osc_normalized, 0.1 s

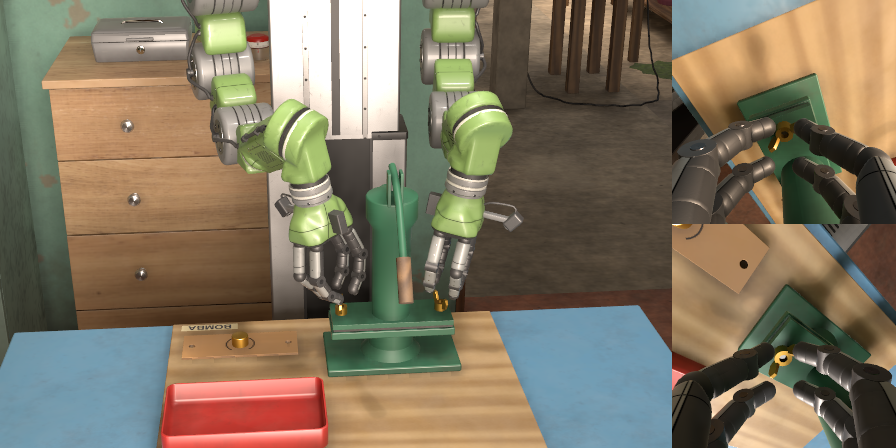R 478 -29 130, 0 22 -98, -65 74 17, 14, tips 19 -15 146, 18 15 146, -18 15 147, -18 -15 146. L 475 134 131, 0 -16 -99, 94 -34 6, 14, tips 18 15 147, 18 -15 146, -18 -15 146, -18 16 147. Base. Camera 1903 -97 864, -91 4 -40, 5 100 -1

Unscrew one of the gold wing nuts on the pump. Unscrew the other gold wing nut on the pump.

[0.000, 0.014, -0.011, 0.020, 0.073, -0.300, 0.78, 0.000, 0.007, 0.000, 0.000, -0.007, 0.000, 0.000, -0.010, 0.000, 0.000, 0.010, -0.001, -0.001, -0.011, -0.010, -0.035, -0.067, -0.308, 0.79, 0.000, -0.006, 0.000, 0.000, 0.000, 0.000, 0.000, 0.000, 0.000, 0.000, 0.000, 0.000, 0.000, 0.000, 0.000]
